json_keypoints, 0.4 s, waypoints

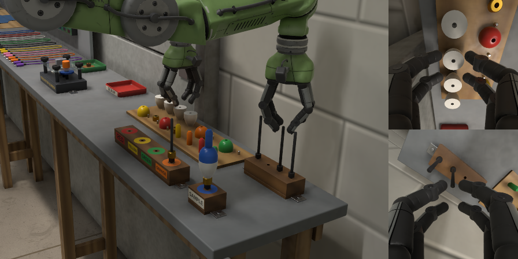R 623 -253 128, 0 0 -100, -61 79 0, 15, tips 19 -15 147, 18 15 147, -18 15 146, -18 -15 146. L 625 171 61, 0 1 -100, -100 1 0, 30, tips 18 23 147, 18 -23 146, -18 -23 146, -18 23 146. Base. Camera -74 -1001 500, 50 79 -36, 85 -53 2
{"right": {"points": [622.8, -252.6, 248.4, 633.7, -266.8, 128.5, 612.6, -239.3, 128.4], "thumb": [18.7, -15.3, 146.6], "index": [18.4, 15.4, 146.8], "middle": [-18.4, 14.8, 146.1], "ring": [-18.4, -15.4, 146.5]}, "left": {"points": [624.9, 170.4, 181.2, 599.9, 171.5, 61.2, 650.2, 171.1, 61.3], "thumb": [18.4, 23.0, 146.9], "index": [18.4, -23.3, 146.3], "middle": [-18.4, -22.8, 146.3], "ring": [-18.4, 22.9, 146.4]}, "base": [0.0, 0.0, 0.000]}

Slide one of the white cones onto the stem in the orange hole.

{"right": {"points": [622.6, -252.7, 238.4, 629.2, -261.0, 118.5, 617.1, -245.1, 118.4], "thumb": [18.7, -7.0, 146.6], "index": [18.4, 6.6, 146.9], "middle": [-18.4, 6.9, 146.9], "ring": [-18.4, -8.0, 146.5]}, "left": {"points": [624.6, 170.4, 181.1, 599.2, 171.5, 61.1, 650.3, 171.2, 61.2], "thumb": [18.4, 23.1, 146.9], "index": [18.4, -23.4, 146.2], "middle": [-18.4, -22.3, 146.2], "ring": [-18.4, 23.0, 146.4]}, "base": [0.2, 0.1, 0.000]}
